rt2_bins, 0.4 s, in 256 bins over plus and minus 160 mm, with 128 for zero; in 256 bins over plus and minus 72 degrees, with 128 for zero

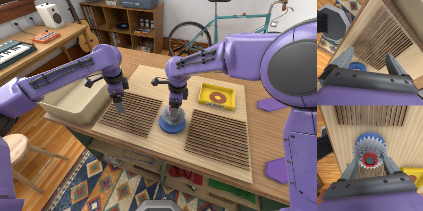R 518 -69 947, 0 0 -100, 99 -12 0, 70. L 527 162 985, 0 0 -100, 98 19 0, 94. Base. Head 0 50. Camera 127 0 1432, 64 0 -77, 0 -100 0

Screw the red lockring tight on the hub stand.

0 121 119 165 128 128 133 66 128 128 128 128 128 128 0 128 128 128 128 128
